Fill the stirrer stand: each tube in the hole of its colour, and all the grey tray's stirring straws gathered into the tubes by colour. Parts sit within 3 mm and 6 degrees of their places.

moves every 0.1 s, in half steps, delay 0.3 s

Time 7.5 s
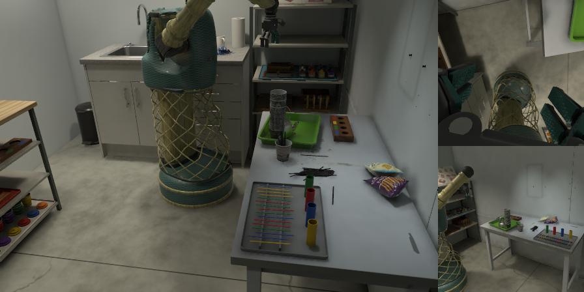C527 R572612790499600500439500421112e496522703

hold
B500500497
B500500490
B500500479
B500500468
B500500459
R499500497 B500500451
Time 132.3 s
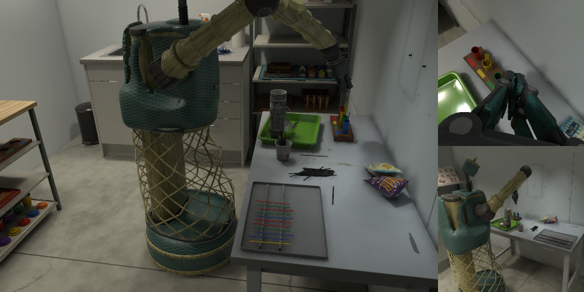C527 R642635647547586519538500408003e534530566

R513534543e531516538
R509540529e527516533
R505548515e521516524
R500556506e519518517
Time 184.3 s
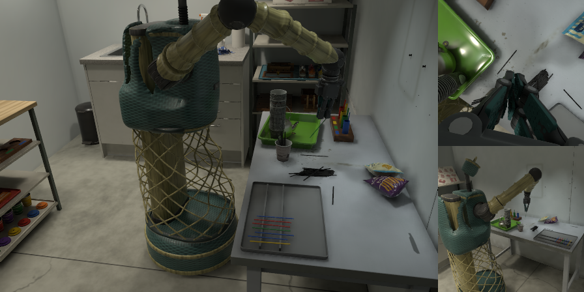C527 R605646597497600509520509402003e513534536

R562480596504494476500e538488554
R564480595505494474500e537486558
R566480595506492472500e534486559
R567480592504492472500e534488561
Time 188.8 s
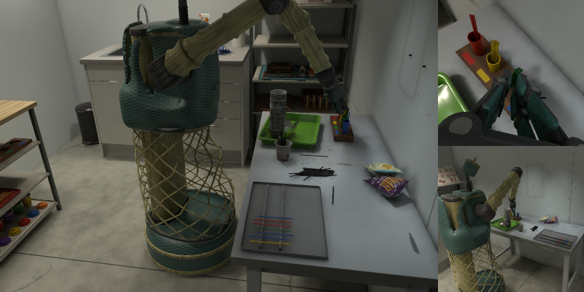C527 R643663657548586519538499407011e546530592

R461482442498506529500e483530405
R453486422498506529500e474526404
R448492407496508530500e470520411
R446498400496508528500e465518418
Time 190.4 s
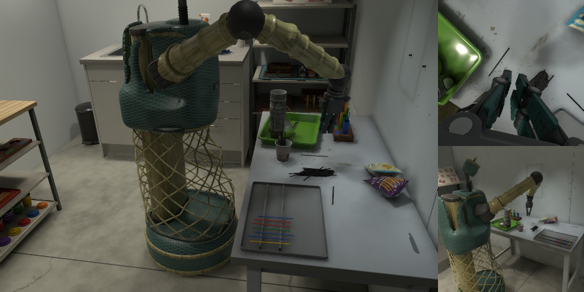C527 R603660583487599509514511402011e517543533

R452518394498506518500e470518466
R452518394495506520500e473518469
R454518395495504520500e478520473
R454518395497506520500e479520476
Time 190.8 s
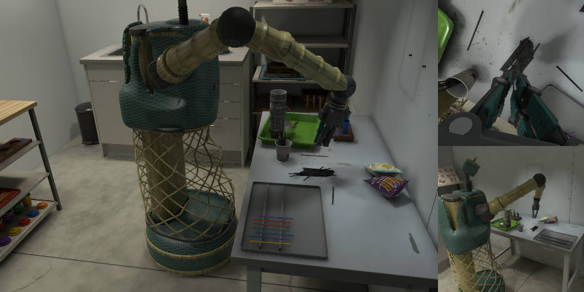C527 R595663563475597508510511401011e512546527

R452522394497506520500e481524476
R454520395495506520500e486524480
R454520397495504521500e490526481
R454522397496506522500
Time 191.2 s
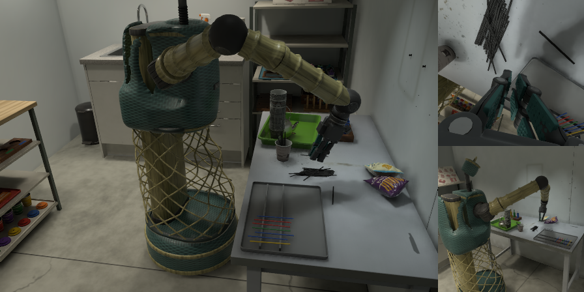C527 R583668538461592509503511401011e505552519

R452524396496506522500
R452524396496506524500e507530492
R453524399495506526500e513536494
R453524403494508528500e521544495
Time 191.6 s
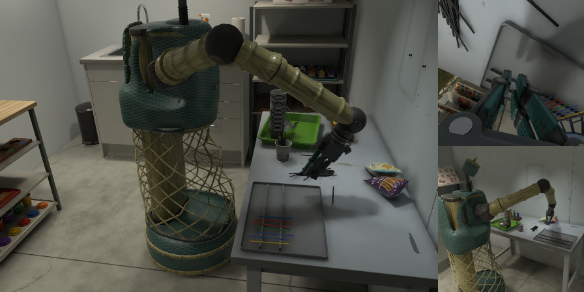C527 R575672519450586509498510400011e503556516

R453524409494508530500e526548499
R460522427494506530500e533550503
R468520446496506530500
R478514467494506528500
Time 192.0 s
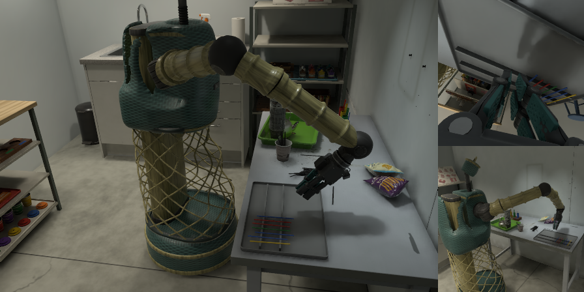C527 R563677495433573511490506401011e506566514

R483512481496506522500
R491506495497504514500
hold
R501498503
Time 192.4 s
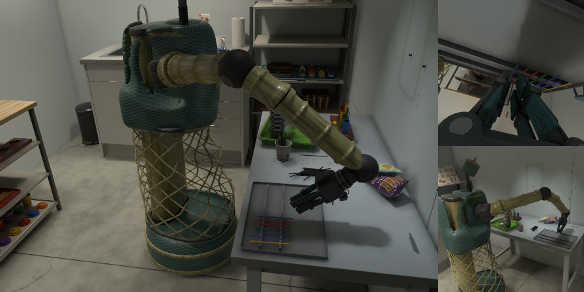C527 R558681487421561513485501401011e512574515

hold
hold
hold
R500498500
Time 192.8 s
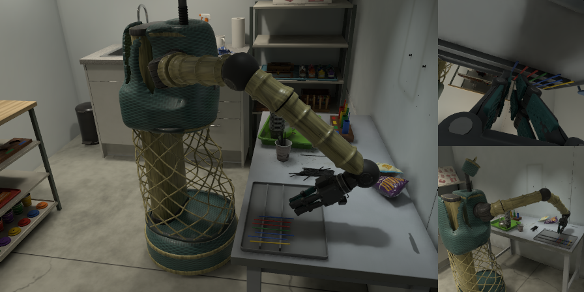C527 R557681487419557514483500401011e515577516

R498498499
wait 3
R489514502
R480530503
R480536503
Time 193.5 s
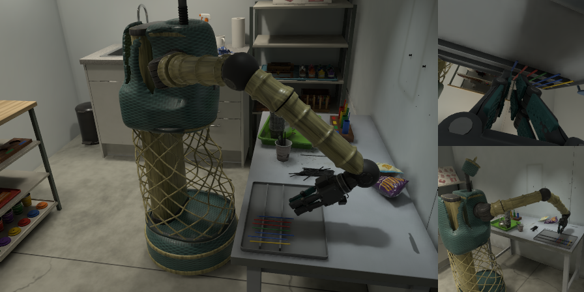C527 R557681486419557514483500401011e514577516

R486530504
R492516504
R497504501
hold
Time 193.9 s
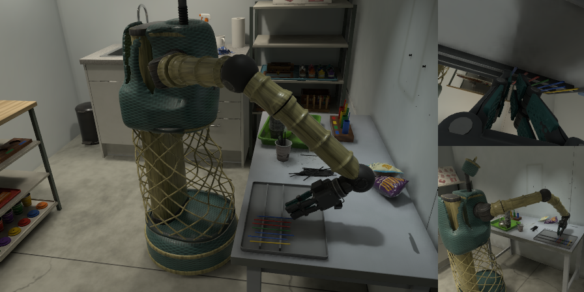C527 R554686487419557514483500401011e514578515

hold
hold
hold
R501498503
hold
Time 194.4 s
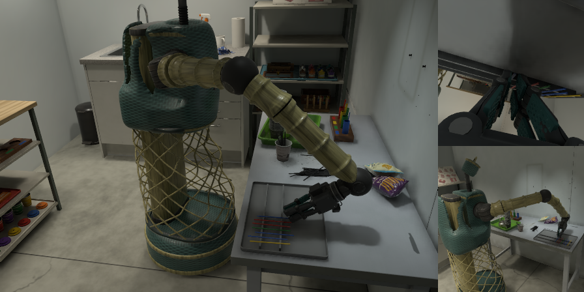C527 R553689487419557514483500401011e514579515

R501498503
hold
hold
hold
R499498502500500500496
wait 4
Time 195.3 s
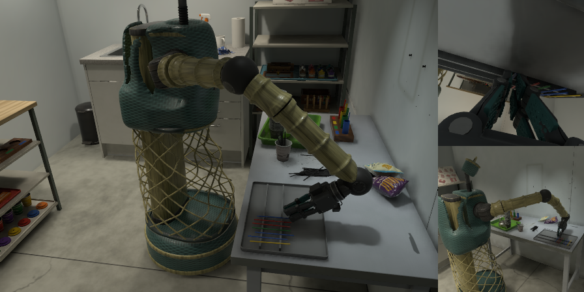C527 R553689487419557514483500401004e514579515

hold
R500482500e491494495
R501466503501498498500
R504462508502496488500
R509464516501494479500
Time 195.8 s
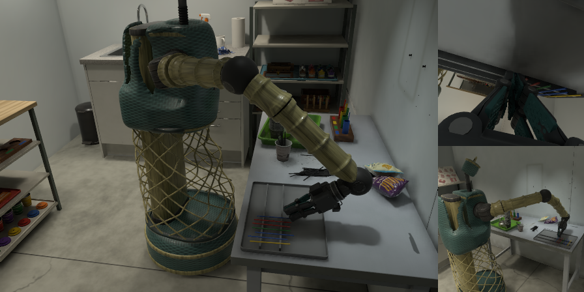C527 R553687487419557514484500401003e513579515

R515464531502492475500
R522460546504492472500
R531456564504492470500e450444491
R537454576504492470500e453448494
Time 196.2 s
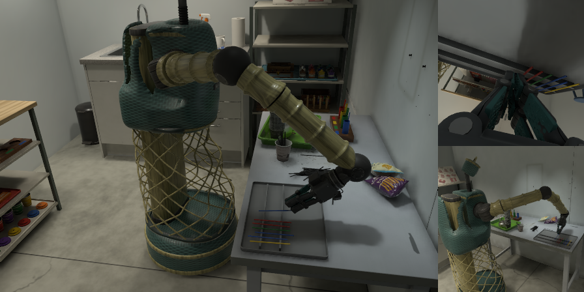C527 R555680491427567511488503401003e506568513

R542456587504492472500e464452500
R544460592503494473500e473458503
R544464592502494475500e483464507
R544464592504494476500e490466511
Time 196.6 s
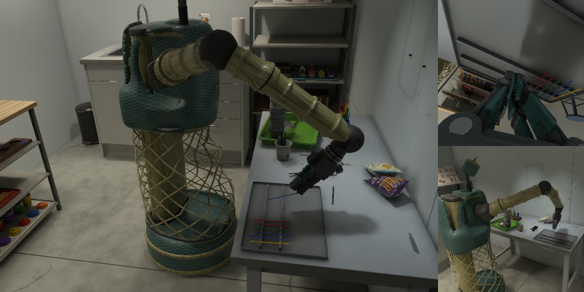C527 R563671506443582508496507400003e497556512

R547464595504494478500e495470513
R547466595504494478500e500474513
R547470595504496478500e505476515
R547470595505496480500e510476519
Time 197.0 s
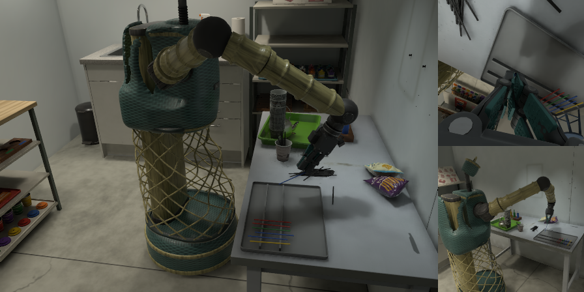C527 R571664524456589507502509400003e494550514

R547470595505494480500e514478520
R549472596503494480500e518480521
R549472596503494480500e521480524
R549472596503494480500e524480528
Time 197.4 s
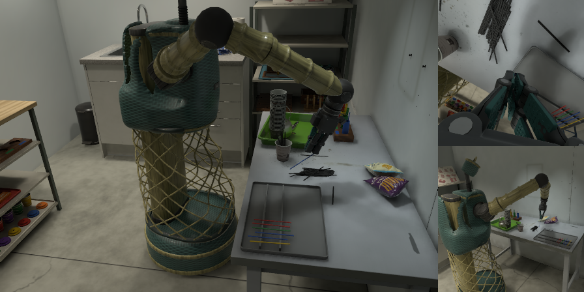C527 R582657544470595508508510401003e496544517

R548472593503496480500e524480528
R550474594505496480500e528482529
R552474594505494480500e531484532
R552476593503494480500e530484534
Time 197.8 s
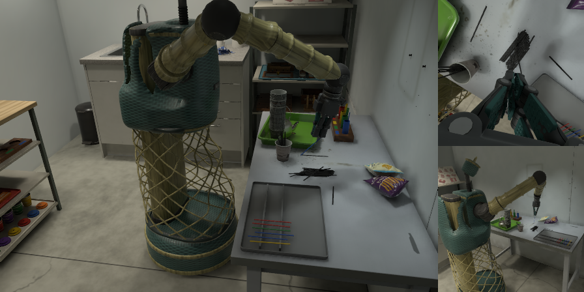C527 R592651565484598508514510401003e500540523

R552476593503494480500e532482537
R554476593504494478500e534484537
R557478592504494478500e535484540
R557478592504494478500e536486542
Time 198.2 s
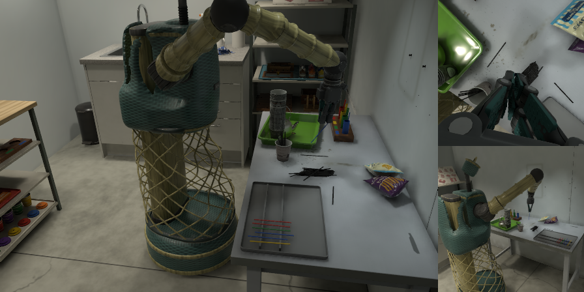C527 R603646585498600509519509402003e507535531

R559478591504494476500e535486544
R562478590505494474500e535486546
R562480588504492472500e534486548
R564482584504492470500e531486549
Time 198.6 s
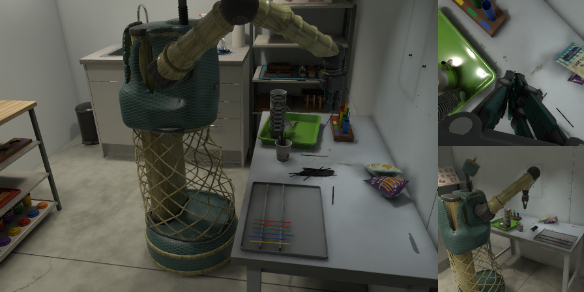C527 R615640605513599511525508404003e515532540

R563484573504492470500e528488546
R560486559504492470500
R551492541504492472500
R541496527504492476500
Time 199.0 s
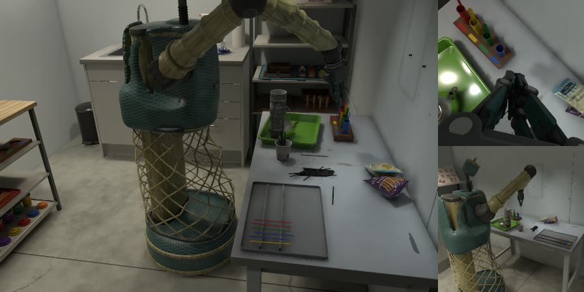C527 R630636625534593516533504406003e524528553

R523498512503496486500
hold
hold
R501500498
